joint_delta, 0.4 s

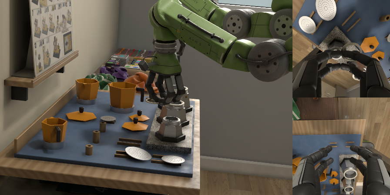R joints 35 -18 90 44 113 156 -102, 418 -435 1019, 0 1 -100, -100 -1 0, 45, tips 19 -30 147, 18 31 146, -18 30 147, -18 -30 146. L joints -24 -33 85 59 125 148 -80, 394 30 961, -7 -6 -100, 70 -71 0, 0, tips 18 9 131, 18 -7 131, -18 -7 131, -18 6 131. Torso joints 765. Base. Camera 334 1330 1329, 8 -96 -26, -99 -11 8

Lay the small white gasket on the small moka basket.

R501503498499501500500500i500500500m500500500r500500500 L449417454617524468575500t500498499i500503499m500504498r500496498 B500502500
